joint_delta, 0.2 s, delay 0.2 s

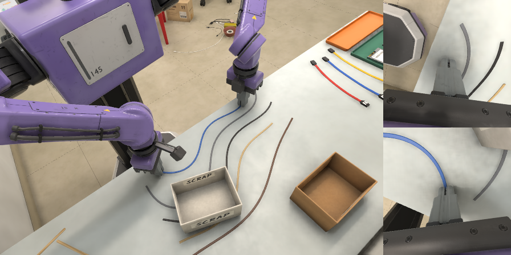R joints 127 26 43 124 91 59 27, 381 -103 14, 0 0 -100, 57 -82 0, 1. L joints 126 61 40 127 -65 -78 -2, 397 244 13, 0 0 -100, 99 12 0, 2. Torso joints 666. Camera 711 -197 591, -50 35 -79, 69 71 -12

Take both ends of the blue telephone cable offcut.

R577489550471565640228502 L582470549519589406419504
